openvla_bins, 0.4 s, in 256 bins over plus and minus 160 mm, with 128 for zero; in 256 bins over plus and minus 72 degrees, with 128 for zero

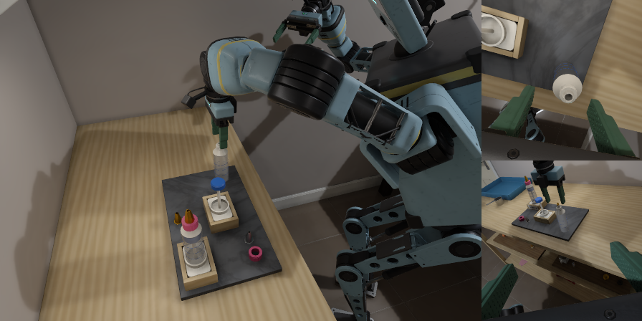R 171 -404 1031, -52 80 -29, -81 -35 47, 110. L -59 -65 855, -2 78 62, -34 -59 73, 63. Camera 662, -1 -78 -63

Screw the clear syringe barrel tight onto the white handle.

128 128 128 128 128 128 255 128 124 133 128 124 122 146
